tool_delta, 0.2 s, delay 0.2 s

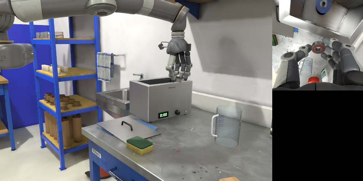R 195 165 1064, 3 100 3, 67 -4 74, 42, tips 0 -31 176, 30 23 177, 0 34 179, -30 24 177. Camera 1179, 0 22 98, 100 0 0

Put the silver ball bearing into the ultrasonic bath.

R571547484499499501485t500511497i500499500m500485496r500498499
